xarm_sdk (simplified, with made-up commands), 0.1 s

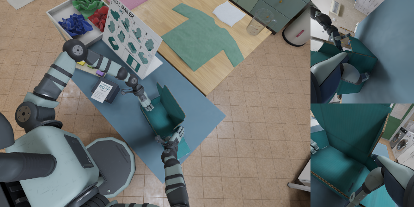R 492 -144 915, -4 48 -88, 99 -9 -9, 81, tips 8 -27 94, 19 122 80, 4 131 84, -15 121 82. L 507 66 878, 27 -17 -95, 17 98 -13, 17, tips 14 -29 102, 18 -59 103, 4 -59 105, -11 -61 102. Base. Camera 310 -179 1814, 25 23 -94, 79 -61 6
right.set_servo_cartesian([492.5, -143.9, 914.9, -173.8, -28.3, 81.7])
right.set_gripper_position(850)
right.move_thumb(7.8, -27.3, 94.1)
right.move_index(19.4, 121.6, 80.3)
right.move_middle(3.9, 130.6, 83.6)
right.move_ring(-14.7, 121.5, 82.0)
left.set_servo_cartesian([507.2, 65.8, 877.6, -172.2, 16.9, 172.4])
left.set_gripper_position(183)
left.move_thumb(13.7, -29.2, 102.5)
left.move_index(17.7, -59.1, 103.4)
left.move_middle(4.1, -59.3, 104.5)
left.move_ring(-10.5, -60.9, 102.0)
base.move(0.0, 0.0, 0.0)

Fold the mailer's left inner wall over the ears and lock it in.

right.set_servo_cartesian([493.1, -143.1, 912.2, -175.8, -28.2, 83.1])
right.move_thumb(2.1, -23.7, 95.5)
right.move_index(23.1, 119.2, 82.6)
right.move_middle(3.4, 128.8, 85.5)
right.move_ring(-14.5, 121.4, 82.5)
left.set_servo_cartesian([507.4, 63.6, 878.3, -171.9, 16.9, 172.3])
left.set_gripper_position(27)
left.move_thumb(13.5, -38.4, 99.3)
left.move_index(17.7, -58.5, 103.7)
left.move_middle(4.1, -59.2, 104.5)
left.move_ring(-10.5, -61.4, 102.0)
base.move(-0.1, 0.0, 0.0)
